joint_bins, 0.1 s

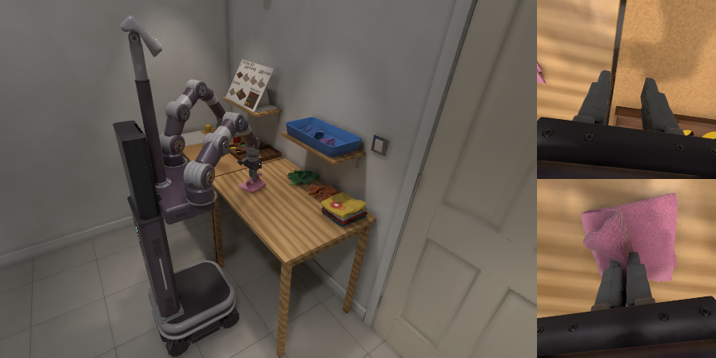R joints -34 59 0 80 0 41 16, 473 85 70, 0 0 -100, -29 96 0, 9. L joints 24 25 21 97 0 37 -25, 422 350 151, 0 -1 -100, 0 100 -1, 39. Torso joints 679. Base. Camera -288 -1237 951, 48 72 -50, 84 -54 2

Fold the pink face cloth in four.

128 129 129 128 129 124 129 14 128 128 128 128 128 128 128 105 128 128 128 128
